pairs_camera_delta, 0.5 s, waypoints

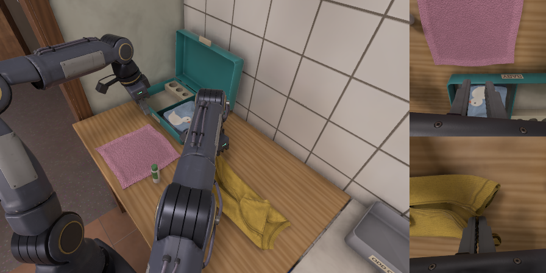R 18 74 759, 1 74 68, -68 -49 54, 3. L -205 -96 794, 14 62 77, -55 -60 58, 20. Base. Camera 670, 3 -71 -71

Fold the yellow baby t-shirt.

R: position x=+38 y=-2 z=-57 rotation rx=+1.2 ry=-1.0 rz=+0.9 grip=+1 | L: position x=+0 y=+0 z=+0 | base forward=+0 left=+0 turn_left=+0.0
